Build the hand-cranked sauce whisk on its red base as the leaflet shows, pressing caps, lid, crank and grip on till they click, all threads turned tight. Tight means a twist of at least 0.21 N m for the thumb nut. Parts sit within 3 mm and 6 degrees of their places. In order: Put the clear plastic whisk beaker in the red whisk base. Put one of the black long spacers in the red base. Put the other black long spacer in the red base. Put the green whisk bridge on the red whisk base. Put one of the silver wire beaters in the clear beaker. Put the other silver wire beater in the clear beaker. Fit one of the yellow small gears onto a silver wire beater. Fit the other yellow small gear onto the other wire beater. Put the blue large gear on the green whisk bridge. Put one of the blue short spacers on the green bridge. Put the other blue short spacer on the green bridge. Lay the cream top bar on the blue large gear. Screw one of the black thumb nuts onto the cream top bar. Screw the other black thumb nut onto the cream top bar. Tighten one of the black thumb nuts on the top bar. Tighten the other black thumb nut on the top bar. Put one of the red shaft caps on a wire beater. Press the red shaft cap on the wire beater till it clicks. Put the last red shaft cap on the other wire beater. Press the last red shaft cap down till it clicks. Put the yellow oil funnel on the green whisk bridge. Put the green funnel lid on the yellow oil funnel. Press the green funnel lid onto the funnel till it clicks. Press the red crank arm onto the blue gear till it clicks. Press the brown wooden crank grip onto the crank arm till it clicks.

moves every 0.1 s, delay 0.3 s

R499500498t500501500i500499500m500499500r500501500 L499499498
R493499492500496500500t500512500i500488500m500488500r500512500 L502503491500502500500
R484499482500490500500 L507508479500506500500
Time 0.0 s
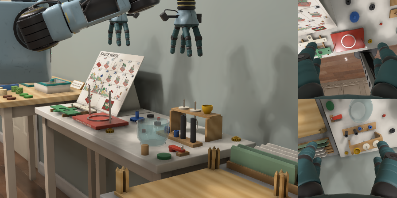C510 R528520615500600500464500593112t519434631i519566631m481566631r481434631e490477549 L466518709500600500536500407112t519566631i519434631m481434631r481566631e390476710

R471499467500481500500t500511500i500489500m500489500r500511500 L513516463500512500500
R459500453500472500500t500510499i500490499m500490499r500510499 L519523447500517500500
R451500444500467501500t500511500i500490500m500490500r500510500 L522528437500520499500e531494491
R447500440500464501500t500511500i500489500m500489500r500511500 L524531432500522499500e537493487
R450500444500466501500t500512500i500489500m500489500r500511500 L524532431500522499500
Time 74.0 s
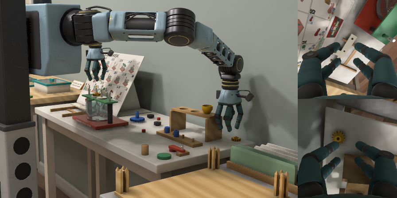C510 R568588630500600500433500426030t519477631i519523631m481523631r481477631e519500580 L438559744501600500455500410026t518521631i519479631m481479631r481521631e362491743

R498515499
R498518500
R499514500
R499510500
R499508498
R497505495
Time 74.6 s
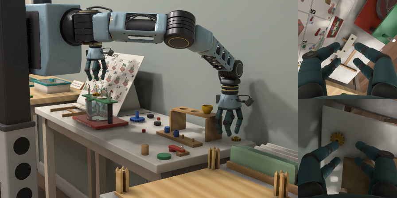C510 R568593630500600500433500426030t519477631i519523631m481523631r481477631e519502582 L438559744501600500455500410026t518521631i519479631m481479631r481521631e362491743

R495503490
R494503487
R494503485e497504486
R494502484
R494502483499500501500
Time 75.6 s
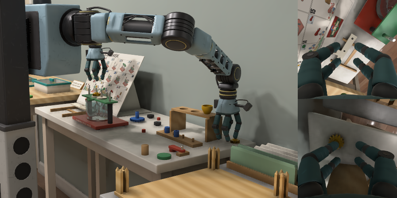C510 R565595622501600500433501426031t519476631i519523631m481523631r481477631e518503574 L438559744501600500455500410026t518521631i519479631m481479631r481521631e362491743

R499491499
R503487503500498501500
R506486507500496500500t500494500i500505500m500506500r500494500
R508491511500494500500i500506500
R508497512500493500500i500505500
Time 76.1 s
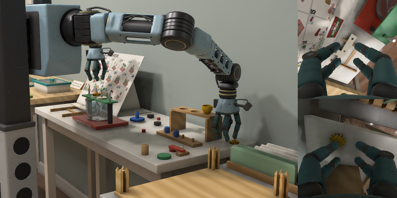C510 R565593620500600500433500426030t519477632i519523631m481523631r481477631e517503571 L438559744501600500455500410026t518521631i519479631m481479631r481521631e362491743

R506501508
hold
hold
hold
hold
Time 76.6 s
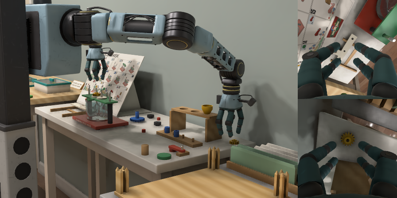C510 R568591624500600500439500421041t519471632i519529631m481529631r481471631e518503576 L438559744501600500455500410026t518521631i519479631m481479631r481521631e362491743

R499499500
R499504500
R498512499
R497518498
R498519498
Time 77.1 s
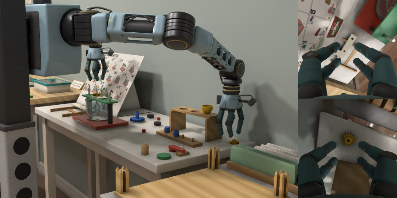C510 R568591624500600500439500421041t519471632i519529631m481529631r481471631e518503576 L438559744501600500455500410026t518521631i519479631m481479631r481521631e362491743

R498514498t500513499i500488500m500489500r500511500
R499507499
R499502500t500506500i500489500m500489500r500511500
Rt500504500i500494500m500495500r500505500
Rt500502499i500497499m500499499r500501499
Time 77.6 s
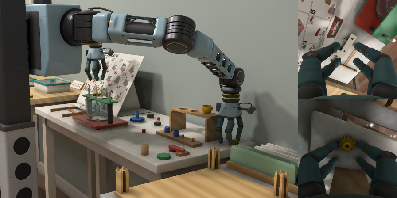C510 R568598624500600500439500421031t519477631i519524631m481525631r481475631e519506578 L438559744501600500455500410026t518521631i519479631m481479631r481521631e362491743

Rt500506498i500493497m500496498r500504498
R499500500500500500500i500492497
R499495500i500491498m500496499r500504499
R499483499
R499464499
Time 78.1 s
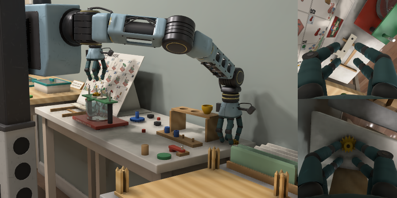C510 R568598624500600500439500421023t519482631i519522631m481516630r481485629e519506578 L438559744501600500455500410026t518521631i519479631m481479631r481521631e362491743

R498447499
R498434500
R494434502500497500500e495479485
R487442506500492500500
R472457514500483501500
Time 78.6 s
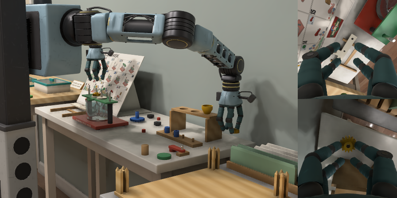C510 R568582624501600500439500421023t519482631i519521631m481513629r481487629e517500572 L438559744501600500455500410026t518521631i519479631m481479631r481521631e362491743

R454471523499473501500
R440481531499466501500
R431488535499462501500
R428491536500460501500e502493507
R427492536500460501500
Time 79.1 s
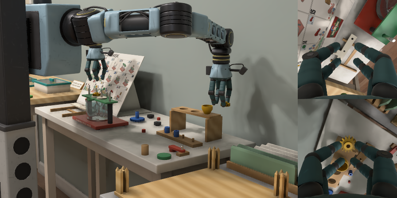C510 R554564631501600500464500407023t519482631i519521631m481513629r481487629e515495566 L438559744501600500455500410026t518521631i519479631m481479631r481521631e362491743

R427492536500460501500
R427493536500460501500
R427493537500460501500e508488536
R427493537500460501500e507485544
R427492537500460502500
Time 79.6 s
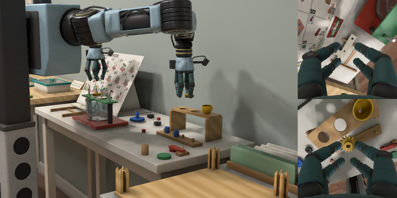C510 R523560647502600500524499403023t519482631i519521631m481513629r481487629e517492572 L438559744501600500455500410026t518521631i519479631m481479631r481521631e362491743

R427493536500460502500
R426493536500460502500
R426493536501460501500
R426492536501460501500e487491567
R427493536501460501500e480492568
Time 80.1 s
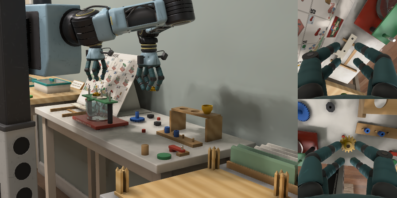C510 R491557663501600499575499434023t519482631i519521631m481513629r481487629e518486594 L438559744501600500455500410026t518521631i519479631m481479631r481521631e362491743

R429493535500461501500
R433494532500463501500
R444497527500470502500
R459503518501478502500
R476509510501487502500
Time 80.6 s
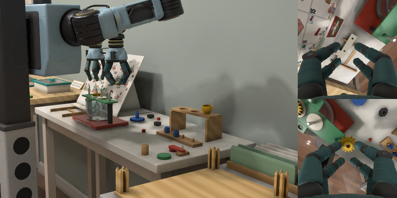C510 R460554679502600500599498488023t519482631i519521631m481513629r481487629e509483624 L438559744501600500455500410026t518521631i519479631m481479631r481521631e362491743

R489514503
R497514500
R499509499
hold
hold
